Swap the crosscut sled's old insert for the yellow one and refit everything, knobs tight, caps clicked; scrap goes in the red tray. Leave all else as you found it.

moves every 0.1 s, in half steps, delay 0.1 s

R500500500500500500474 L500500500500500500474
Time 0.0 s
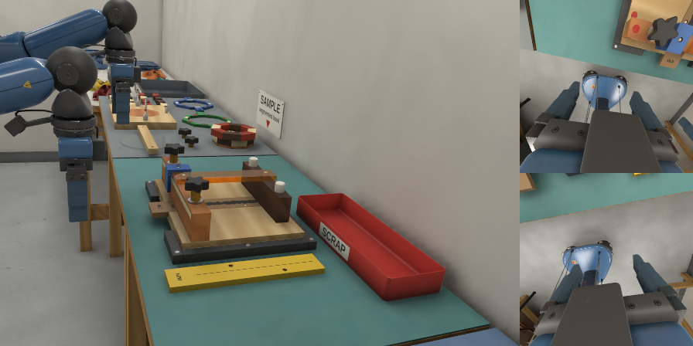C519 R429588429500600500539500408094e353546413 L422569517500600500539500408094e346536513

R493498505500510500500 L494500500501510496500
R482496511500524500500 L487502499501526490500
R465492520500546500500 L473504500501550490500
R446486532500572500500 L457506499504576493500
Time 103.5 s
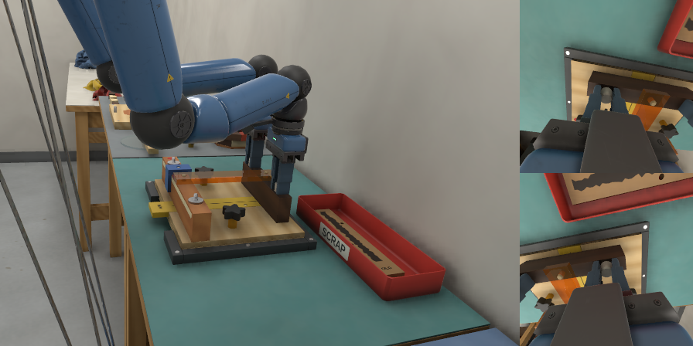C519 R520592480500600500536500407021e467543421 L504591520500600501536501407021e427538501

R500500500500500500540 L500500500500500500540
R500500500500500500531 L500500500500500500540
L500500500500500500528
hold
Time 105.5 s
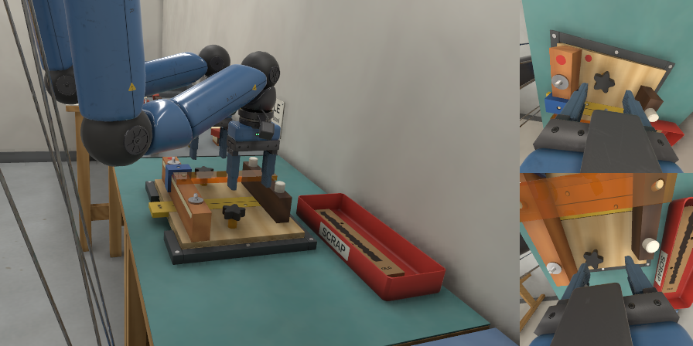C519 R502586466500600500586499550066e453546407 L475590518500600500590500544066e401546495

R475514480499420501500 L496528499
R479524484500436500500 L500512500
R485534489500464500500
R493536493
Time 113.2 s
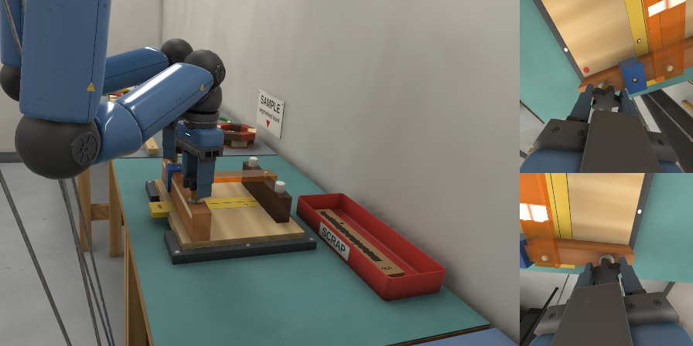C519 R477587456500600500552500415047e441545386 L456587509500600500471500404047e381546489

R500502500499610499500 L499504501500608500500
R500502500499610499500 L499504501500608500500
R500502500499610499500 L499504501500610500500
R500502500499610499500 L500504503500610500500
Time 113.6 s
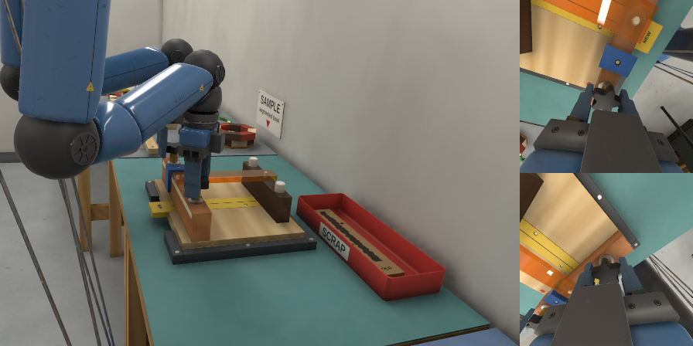C519 R477587456500600500472500404047e441545386 L456587509500600500410500457047e381546489

R500502500500610500500 L500504503500608500500
R500502500500610500500 L500504503500608500500
R500502500500610500500 L500504503500608500500
R501502501500610500500 L500504503500610500500
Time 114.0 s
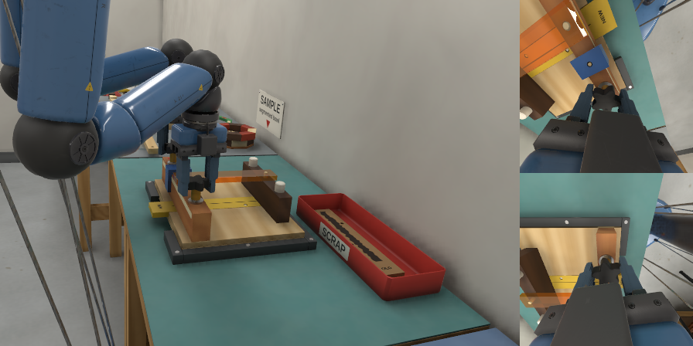C519 R477587455500600500410500457047e441545386 L456587509500600500407500538047e381546489

R501502501500600500500 L501504501500602500500
R501502501500562500500 L501504501500562500500
R501502501500522500500 L501502501500522500500
hold
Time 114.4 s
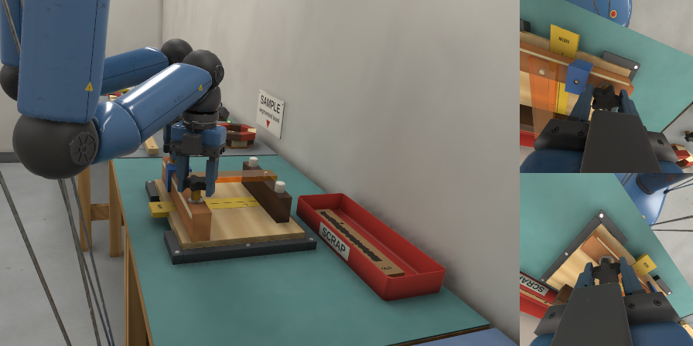C519 R477587455500600500402500521047e441545386 L456587509500600500450500587047e381546489

hold
R501500501500500500500 L501500501500500500500
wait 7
R500500500500500500512 L500500500500500500512
hold
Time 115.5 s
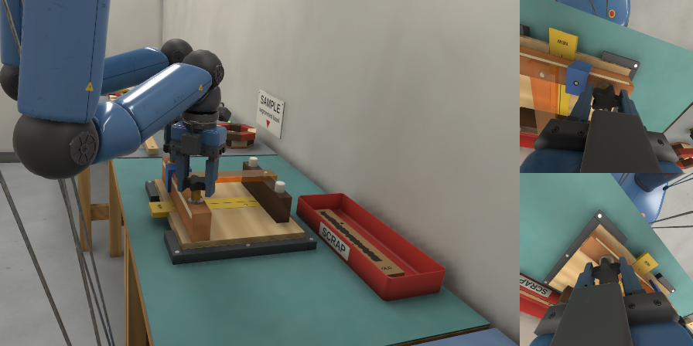C519 R477587455500600500403500525047e441545386 L456587509500600500454500589047e381546489

hold
hold
hold
hold
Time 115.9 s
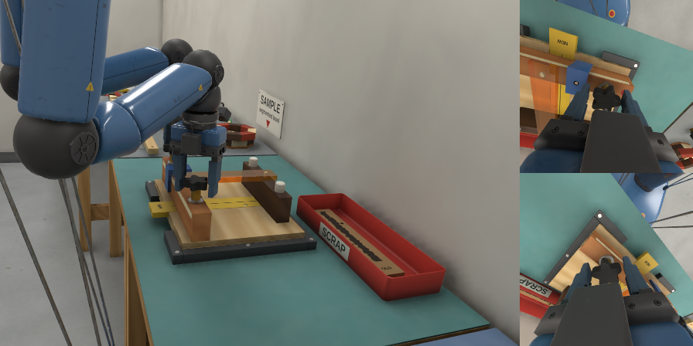C519 R477587455500600500403500525059e441545386 L456587509500600500454500589059e381546489

hold
R500500500500472500500 L500500500500470500500
R500502503500428500500 L500502500500428500500
R500502503500402500500 L500502500500402500500
R500500500499392501500 L500502500500394500500
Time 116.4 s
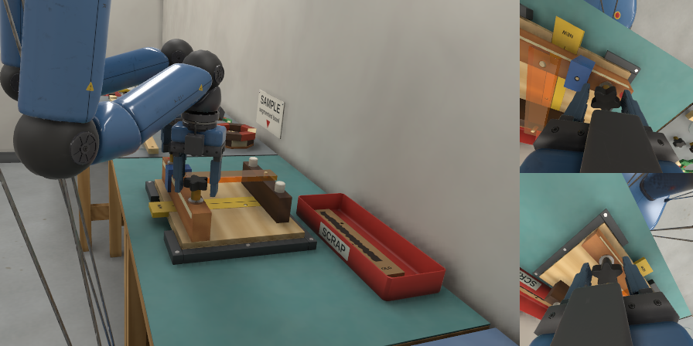C519 R477587456500600500400500500059e441545386 L456587509500600500433500574059e381546489

R500500500499390501500 L500500500500392500500
R500500500500392500500 L500500500500390500500
R500500500500392500500 L500498500500390500500
R500500500500390500500 L500498500500390500500
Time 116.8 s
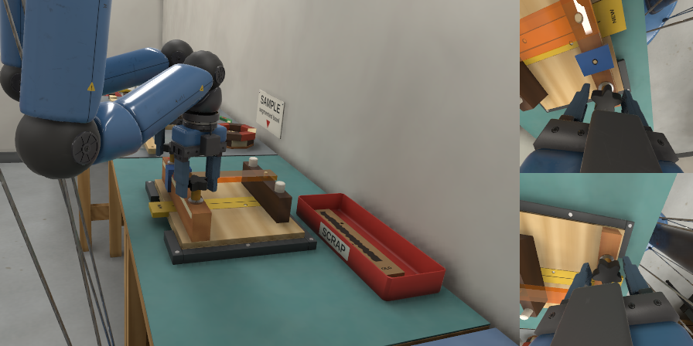C519 R477587456500600500432500426059e441545386 L456587509500600500400500501059e381546489

R500500500500390500500 L500500500500390500500
R500498500500392500500 L500500500500392500500
R500498500500390500500 L500500500500392500500
R500500500500390500500 L500500500500392500500
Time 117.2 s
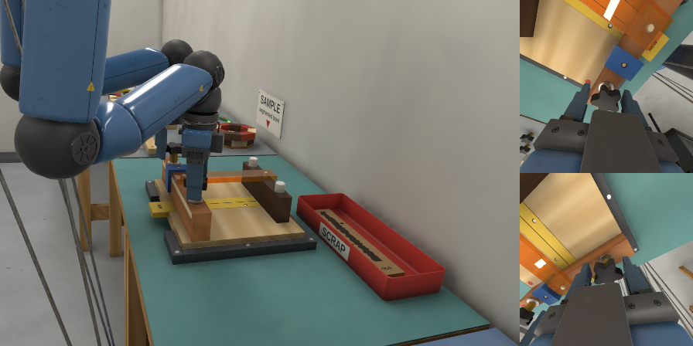C519 R477587456500600500509500400059e441545386 L456587509500600500433500426059e381546489

R500500500500392500500 L500500500500390500500
R500500500500392500500 L500498500500390500500
R500500500500390500500 L500498500500390500500
R499500499500390500500 L500500500500392500500
